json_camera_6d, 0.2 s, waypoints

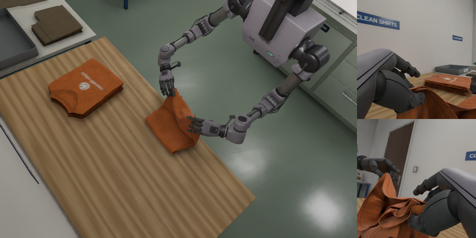R -29 -143 1554, 26 95 16, -10 20 -98, 21, tips 16 39 124, 25 96 127, 5 52 128, -13 69 122, -33 70 110. L 85 9 1412, -68 -21 70, 69 13 71, 14, tips 17 -44 123, 25 -94 128, 5 -51 127, -13 -69 122, -37 -90 109. Base. Camera 1362, 16 -53 -84
{"right": {"position": [-0.029, -0.143, 1.554], "rotation": [0.959, -0.240, -0.148, -0.101, 0.196, -0.975], "gripper": 0.021, "thumb": [0.016, 0.039, 0.124], "index": [0.025, 0.096, 0.127], "middle": [0.005, 0.052, 0.128], "ring": [-0.013, 0.069, 0.122], "little": [-0.033, 0.070, 0.110]}, "left": {"position": [0.085, 0.009, 1.412], "rotation": [0.241, -0.969, -0.051, 0.692, 0.135, 0.710], "gripper": 0.014, "thumb": [0.017, -0.044, 0.123], "index": [0.025, -0.094, 0.128], "middle": [0.005, -0.051, 0.127], "ring": [-0.013, -0.069, 0.122], "little": [-0.037, -0.090, 0.109]}, "base": [0.000, 0.000, 0.000]}

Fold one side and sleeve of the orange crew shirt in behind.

{"right": {"position": [-0.032, -0.144, 1.564], "rotation": [0.966, -0.233, -0.110, -0.068, 0.180, -0.981], "gripper": 0.006, "thumb": [0.016, 0.047, 0.121], "index": [0.026, 0.096, 0.128], "middle": [0.005, 0.045, 0.125], "ring": [-0.013, 0.069, 0.121], "little": [-0.032, 0.070, 0.110]}, "left": {"position": [0.082, 0.007, 1.418], "rotation": [0.242, -0.969, -0.049, 0.691, 0.137, 0.710], "gripper": 0.000, "thumb": [0.016, -0.052, 0.120], "index": [0.025, -0.096, 0.127], "middle": [0.005, -0.043, 0.123], "ring": [-0.013, -0.069, 0.121], "little": [-0.037, -0.090, 0.109]}, "base": [0.000, 0.000, 0.000]}
